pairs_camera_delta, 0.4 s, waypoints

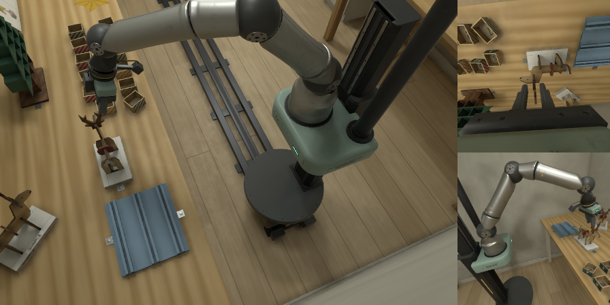R -362 -135 943, -32 56 76, 39 81 -44, 24. Base. Camera 1816, 3 -48 -87

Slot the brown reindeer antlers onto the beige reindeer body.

position x=+54 y=-29 z=-5 rotation rx=+0.0 ry=-0.1 rz=+0.0 grip=+66 | base forward=+0 left=+0 turn_left=+0.0
